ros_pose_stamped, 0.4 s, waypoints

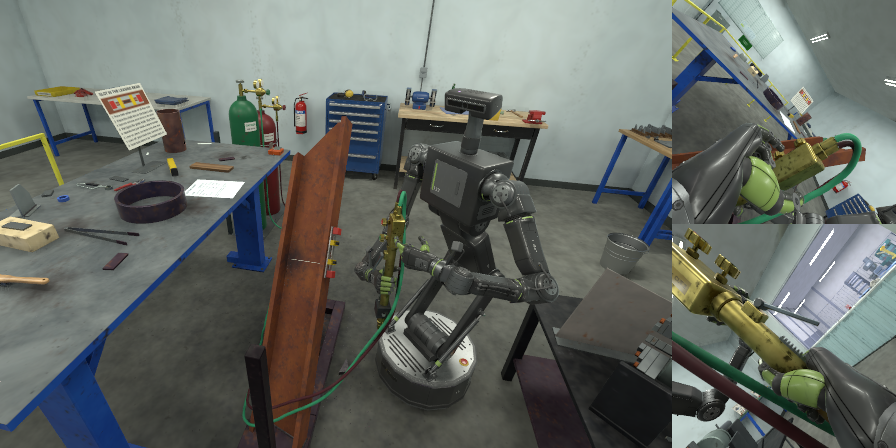R 363 112 882, -57 81 15, 79 50 35, 0, tips 66 62 103, 20 34 82, 6 28 75, -8 24 73, -19 25 73. L 390 139 1096, -45 -89 1, -89 45 0, 43, tips 15 -7 125, 15 -87 125, 6 -43 74, -10 -40 66, -22 -39 60. Base. Camera 1084 846 1703, -43 -75 -50, -87 49 3
right_pose: {position: {x: 0.3630, y: 0.1120, z: 0.8821}, orientation: {x: -0.191, y: -0.622, z: -0.463, w: 0.601}}
right_gripper: {position: 0.0000}
right_thumb: {thumb_x: 0.0661, thumb_y: 0.0623, thumb_z: 0.1030}
right_index: {index_x: 0.0198, index_y: 0.0337, index_z: 0.0821}
right_middle: {middle_x: 0.0059, middle_y: 0.0283, middle_z: 0.0753}
right_ring: {ring_x: -0.0077, ring_y: 0.0243, ring_z: 0.0730}
right_little: {little_x: -0.0185, little_y: 0.0248, little_z: 0.0734}
left_pose: {position: {x: 0.3903, y: 0.1389, z: 1.0961}, orientation: {x: 0.370, y: -0.601, z: 0.372, w: 0.604}}
left_gripper: {position: 0.0432}
left_thumb: {thumb_x: 0.0152, thumb_y: -0.0071, thumb_z: 0.1246}
left_index: {index_x: 0.0147, index_y: -0.0872, index_z: 0.1253}
left_middle: {middle_x: 0.0060, middle_y: -0.0434, middle_z: 0.0742}
left_ring: {ring_x: -0.0101, ring_y: -0.0403, ring_z: 0.0660}
left_little: {little_x: -0.0216, little_y: -0.0387, little_z: 0.0599}
base: {forward: 0.0000, left: 0.0000, turn_left: 0.000}

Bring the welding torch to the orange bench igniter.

right_pose: {position: {x: 0.3753, y: 0.1076, z: 0.8961}, orientation: {x: -0.210, y: -0.651, z: -0.461, w: 0.566}}
right_thumb: {thumb_x: 0.0614, thumb_y: 0.0790, thumb_z: 0.0929}
right_index: {index_x: 0.0192, index_y: 0.0311, index_z: 0.0790}
right_middle: {middle_x: 0.0056, middle_y: 0.0289, middle_z: 0.0705}
right_ring: {ring_x: -0.0082, ring_y: 0.0248, ring_z: 0.0705}
right_little: {little_x: -0.0171, little_y: 0.0251, little_z: 0.0684}
left_pose: {position: {x: 0.3476, y: 0.2370, z: 1.1717}, orientation: {x: 0.376, y: -0.605, z: 0.373, w: 0.595}}
left_gripper: {position: 0.0555}
left_thumb: {thumb_x: 0.0152, thumb_y: 0.0015, thumb_z: 0.1245}
left_index: {index_x: 0.0148, index_y: -0.0954, index_z: 0.1251}
left_middle: {middle_x: 0.0061, middle_y: -0.0434, middle_z: 0.0736}
left_ring: {ring_x: -0.0101, ring_y: -0.0404, ring_z: 0.0661}
left_little: {little_x: -0.0214, little_y: -0.0386, little_z: 0.0598}
base: {forward: -0.0001, left: -0.0001, turn_left: 0.000}
